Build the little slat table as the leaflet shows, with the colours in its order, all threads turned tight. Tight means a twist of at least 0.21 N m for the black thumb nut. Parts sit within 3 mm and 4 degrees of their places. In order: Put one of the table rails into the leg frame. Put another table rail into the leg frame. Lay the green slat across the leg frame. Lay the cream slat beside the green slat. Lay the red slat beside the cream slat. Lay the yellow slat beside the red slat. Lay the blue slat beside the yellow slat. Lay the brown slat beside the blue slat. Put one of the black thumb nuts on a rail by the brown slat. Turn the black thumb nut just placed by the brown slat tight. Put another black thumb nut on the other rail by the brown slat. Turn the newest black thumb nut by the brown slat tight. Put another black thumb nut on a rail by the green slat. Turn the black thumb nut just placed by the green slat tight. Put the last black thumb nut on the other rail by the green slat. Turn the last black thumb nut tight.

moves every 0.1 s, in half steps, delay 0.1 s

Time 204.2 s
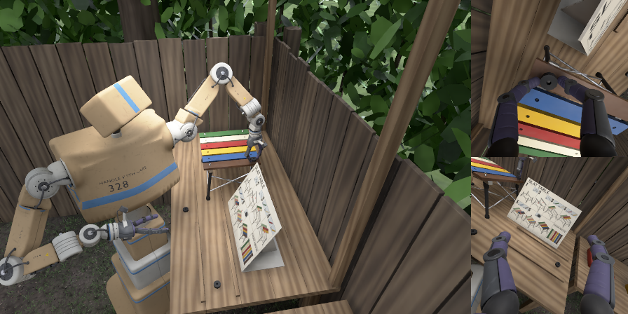C535 R427709437588522542547461421126t500426646i500574647e316715394 L524722557500600500423500436029t500522646i500476647e482612564

L496496501500384500500t500503500i500499500
L498498500500382500500
L498498500500380500500
L498498500500380502500t500501500i500499500
L496496499500380502500
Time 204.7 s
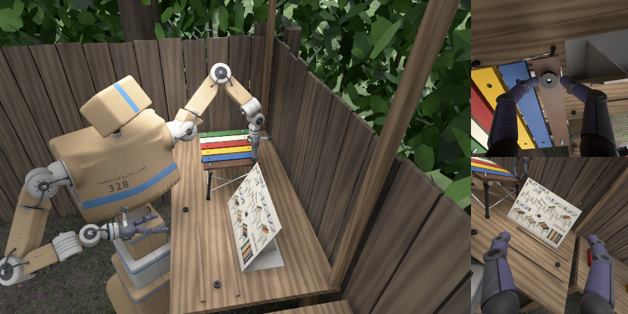C535 R427709437588522542547461421126t500426646i500574647e316715394 L524722557500600499523500403035t500526646i500475647e481616570

L496496499502380500500
L496496499502382500500
L498496502500380500500
L498498502500382500500
L498498502500382500500
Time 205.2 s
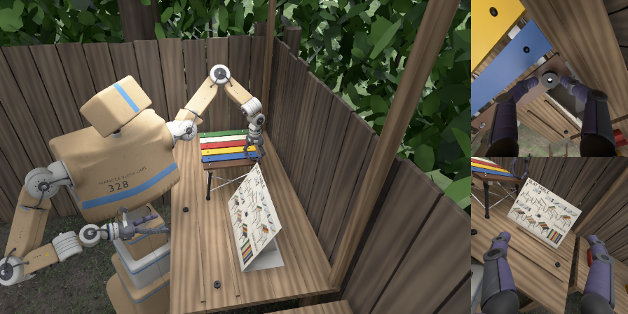C535 R427709437588522542547461421126t500426646i500574647e316715394 L524722557500600500597500475036t500526646i500474647e481620575

L498496500502382500500
L496496499500382500500
L496496499500382500500
L496498501500380500500
L498498500500382500500
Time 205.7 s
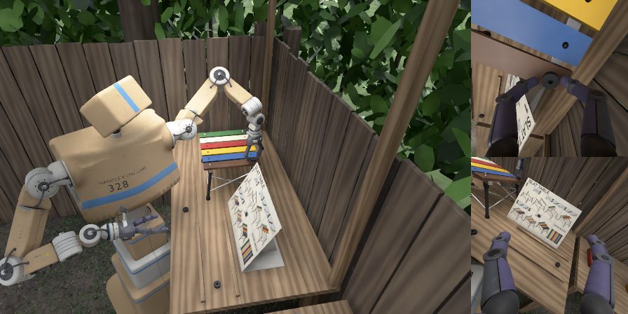C535 R427709437588522542547461421126t500426646i500574647e316715394 L524722557500600500570500571036t500526646i500474647e480624579

L498498500500378500500
L498496500500382500500
L498496500500380502500
L498496502500380500500
L496498501500382500500
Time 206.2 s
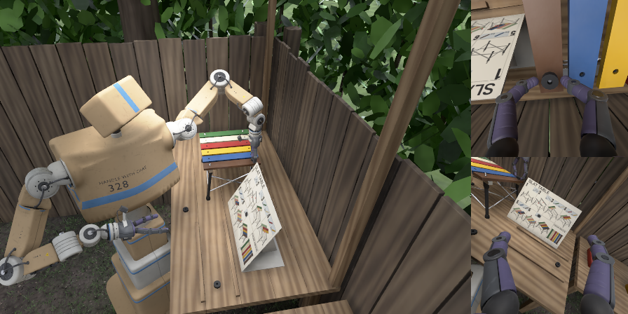C535 R427709437588522542547461421126t500426646i500574647e316715394 L524722557500600500470500595036t500526646i500474647e481629581

L496498499500382500500
L496496499500384500500
L498496500500382500500
L498498500500382500500e503498496
L498498500500380500500
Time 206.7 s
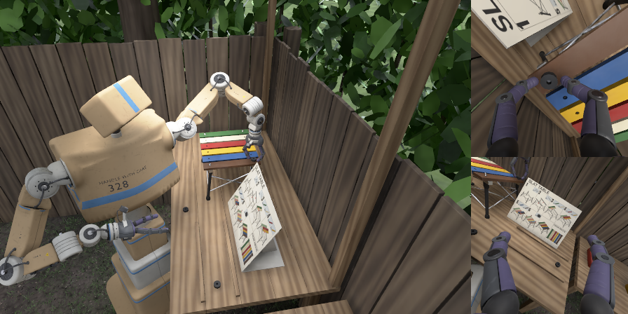C535 R427709437588522542547461421126t500426646i500574647e316715394 L524722557500600500402500520036t500526646i500474647e481632583

L496496501500388500500
L496496499500430500500
hold
L498496500500496500500
hold
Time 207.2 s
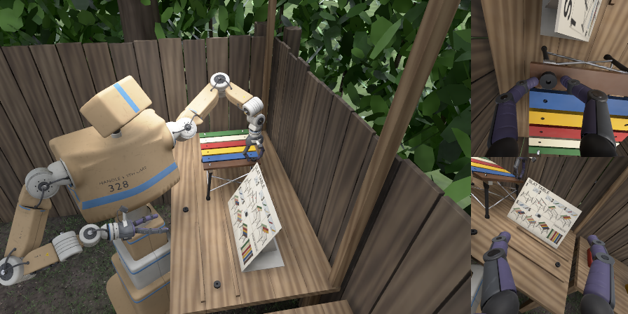C535 R427709437588522542547461421126t500426646i500574647e316716394 L524722557499600500405499468036t500526646i500474647e481632583

Lt500495500i500505500
hold
Lt500495500i500505500
Lt500495500i500501500
Lt500495500
Lt500498499i500505498
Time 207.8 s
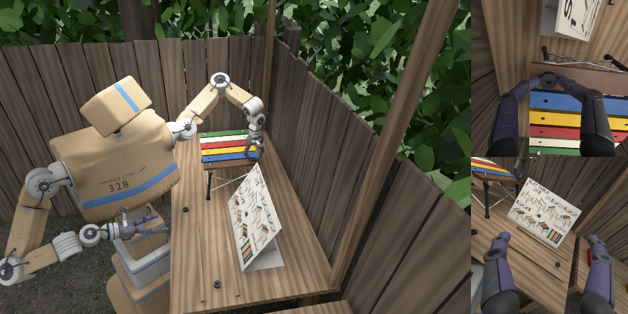C535 R427709437588522542547461421126t500426646i500574647e316716394 L524722557499600500405499468026t500520646i500477647e481632583

Lt500494497i500514496
Lt500489496i500520493
L496498501500506500500t500488495i500521492
L496496499500544500500t500487495i500520493
L496496499500584500500
L496496499500608500500
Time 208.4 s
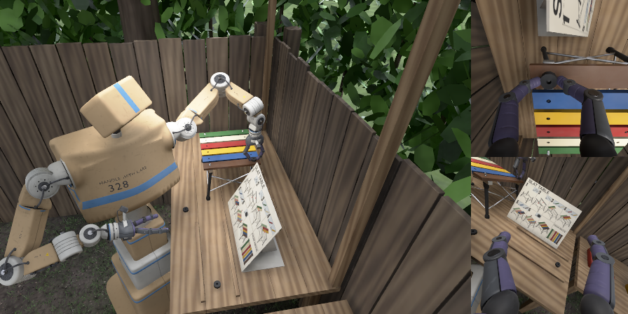C535 R427709437588522542547461421126t500426646i500574647e316716394 L524722557499600500401499488023t500519646i500479646e481632583

L496496499498612500500
L496496499498612500500
L496496499500612500500
L496496499500612498500e502478486
L496496499500610500500
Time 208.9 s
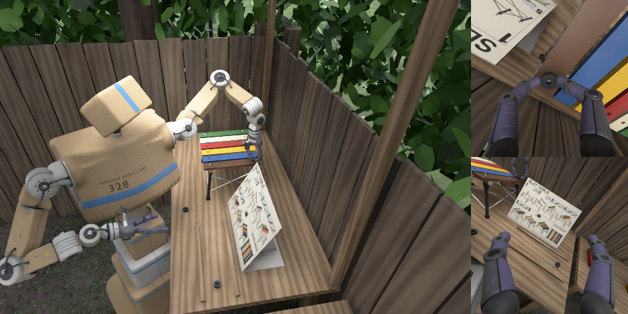C535 R427709437588522542547461421126t500426646i500574647e316715394 L524722557500600500443500582023t500519646i500479646e481627580

L496496499500612500500
L496498499500612500500
L496496497498610500500
L496496499500610500500
L496496499500614500500
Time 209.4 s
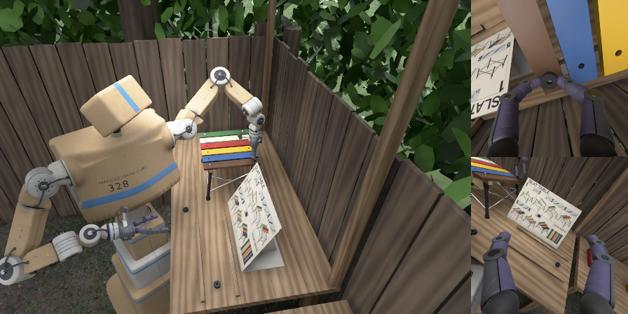C535 R427709437588522542547461421126t500426646i500574647e316715395 L524722557500600500537500593023t500520646i500480646e481623577

L496496499500614500500
L496498499498612500500
L494498499500612500500
L494496499500610500500
L496496499500612500500
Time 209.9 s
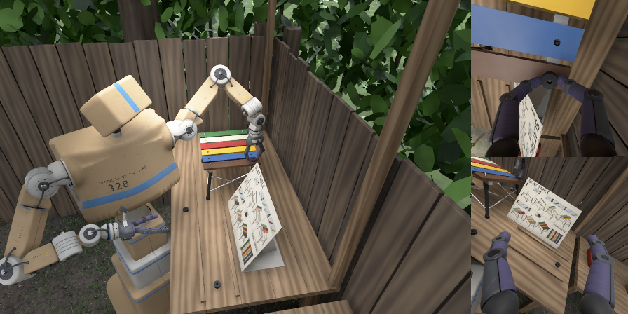C535 R427709437588522542547461421126t500426646i500574647e316715395 L524722557500600500596500528023t500521646i500481646e481620575

L496498499498612500500
L494498499500610500500
L494496499500610500500
L496496499500612500500
L496498499498612500500
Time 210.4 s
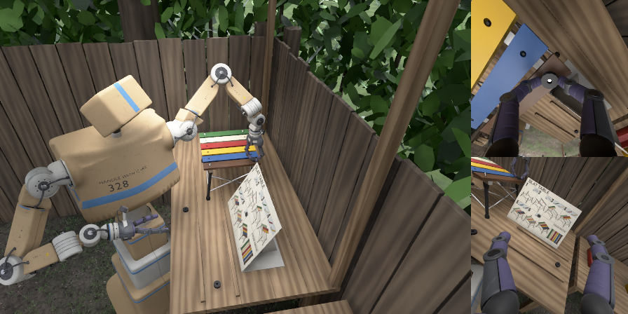C535 R427709437588522542547461421126t500426646i500574647e316715395 L524722557499600500569501428023t500520646i500480646e482615569

L494498499498612500500
L494496499500612500500
L496496499500612500500
L496498499500612500500
L496498499500610500500e505488474
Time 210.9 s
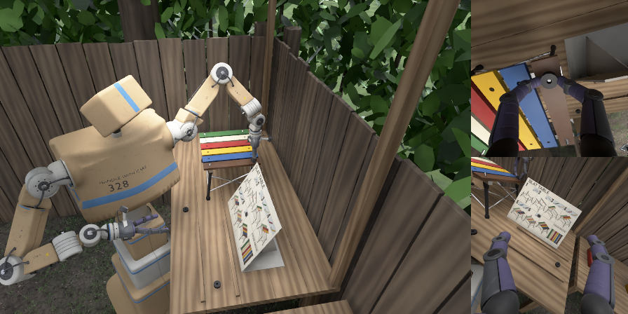C535 R427709437588522542547461421126t500426646i500574647e316715395 L524722557499600500477500403023t500520646i500480647e482612565

L496496499498612500500
L496496501498604500500
L496498501500566500500
L496498501500528500500
L496496499
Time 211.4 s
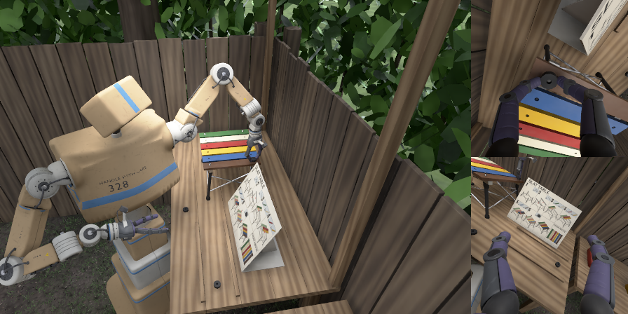C535 R427709437588522542547461421126t500426646i500574647e316715394 L524722557500600500420500440023t500519646i500480647e483610560

hold
Lt500490497i500515495
Lt500497499i500505499
L496496499500502500500t500501500i500499500
Lt500503500i500497500
L496496499500492498500t500505500i500496500
L496496501500450498500
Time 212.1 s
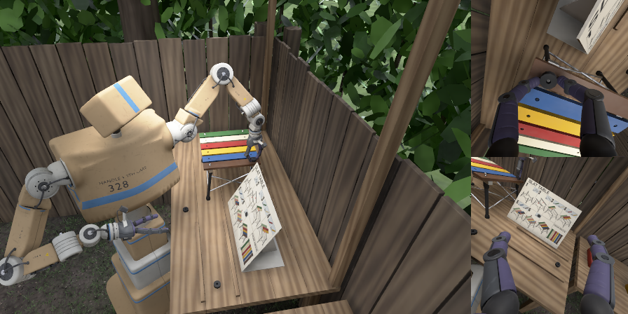C535 R427709437588522542547461421126t500426646i500574647e316715394 L524722557499600500420499441029t500522646i500476647e483610560

L498496502500408500500
L498498500500388500500t500501500
L498498500500382500500t500501500
L498498500500382500500t500501500
L498496500500382500500
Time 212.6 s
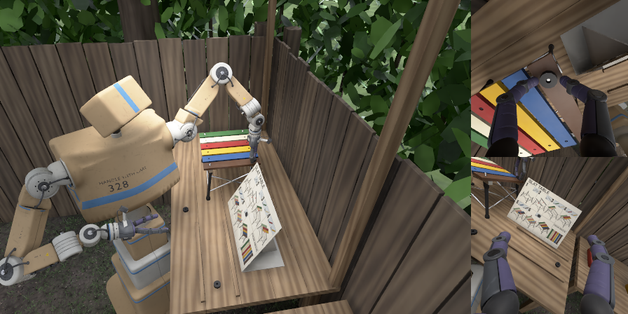C535 R427709437588522542547461421126t500426646i500574647e316715394 L524722557500600500493500400035t500526646i500474647e482613566

L498496500500382500500
L496496501500382500500
L496498501500382500500
L496498501500382500500
L498496500500382500500
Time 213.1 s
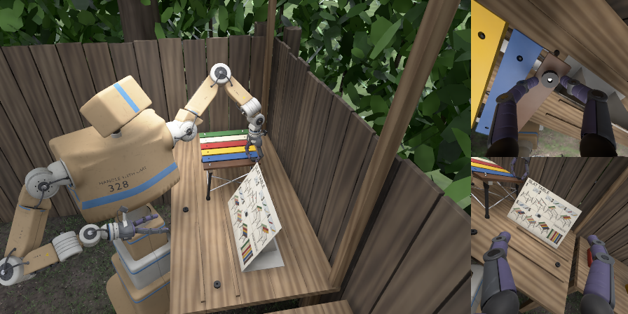C535 R427709437588522542547461421126t500426646i500574647e316715394 L523722557500600500584500445036t500526646i500474647e481617572

L498496500502382500500
L498496500502382500500e503512508
L496498499500382500500
L496498501500380500500
L498496502500380500500
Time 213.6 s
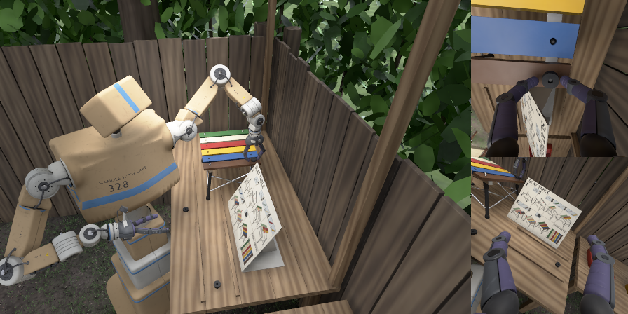C535 R427709437588522542547461421126t500426646i500574647e316716394 L524722557500600500588500547036t500526646i500474647e480620575

L498496500500382500500
L496498499500382500500
L496498499500380500500
L498496500500382500500
L498496500500380500500
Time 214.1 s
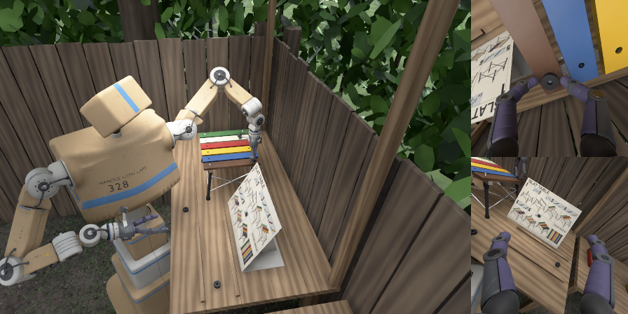C535 R427709437588522542547461421126t500426646i500574647e316716394 L523722557500600500502500600036t500526646i500474647e481625579

L498496500500382500500
L496498499500380500500
L498498502500380500500
L498498502500380500500
L498496500500382498500
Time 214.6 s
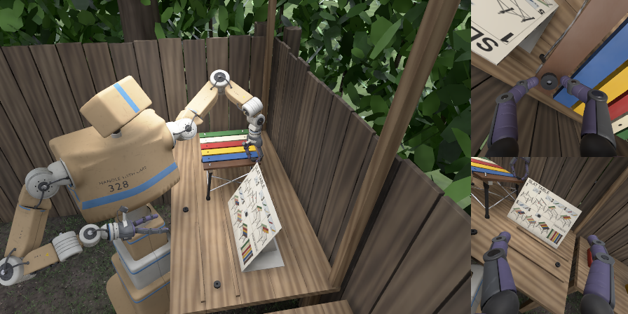C535 R427709437588522542547461421126t500426646i500574647e316716394 L524722557499600500413499550036t500526646i500474647e481630582

L496496499500382498500
L496496499500390500500
L496498499500428500500
L498498502500470500500
hold
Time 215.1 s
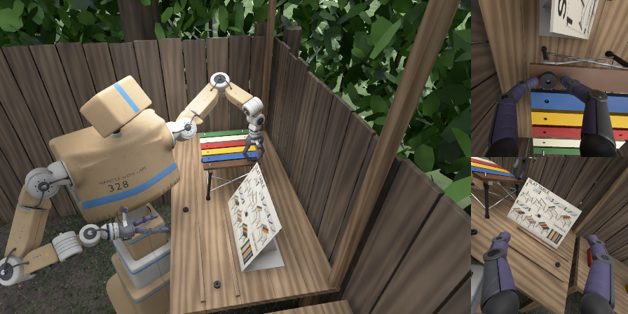C535 R427709437588522542547461421126t500426646i500574647e316716394 L524722557500600500405500468036t500526646i500474647e481632583

hold
L496496499t500496500i500506499
hold
L498496500t500496500i500506499
Lt500496500i500500499
